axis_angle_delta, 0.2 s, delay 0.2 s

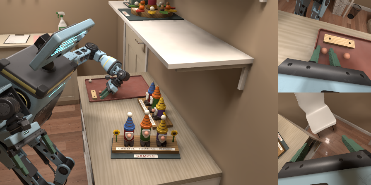R 367 -471 267, 55 -14 -82, -25 -97 0, 110. L 242 419 22, -62 -35 -70, -50 87 0, 29. Base. Camera 840 -1062 920, -20 86 -48, 97 25 5

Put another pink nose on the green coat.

right position: 0.0 0.0 0.0
left position: 0.1 0.0 0.3; rotation: 0.17 -0.99 0.01 0.5; gripper: 1.2
base: 0.0 0.0 0.0
